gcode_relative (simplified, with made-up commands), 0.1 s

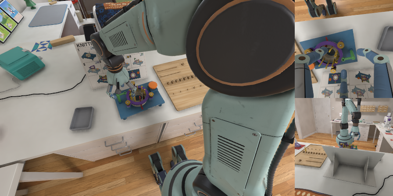R 407 206 194, -1 0 -100, 61 80 -1, 80, tips 0 -54 146, 39 23 147, -39 23 147. Camera 50 189 642, 53 -16 -83, -30 -96 0

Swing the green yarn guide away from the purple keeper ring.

G91 G1 X7.9 Y6.9 Z-6.1 A0.0 B0.2 C-3.1 S60.9
M100 (thumb) 0.0 2.9 0.0
M100 (index) -3.0 -1.8 0.0
M100 (middle) 3.0 -1.8 0.0
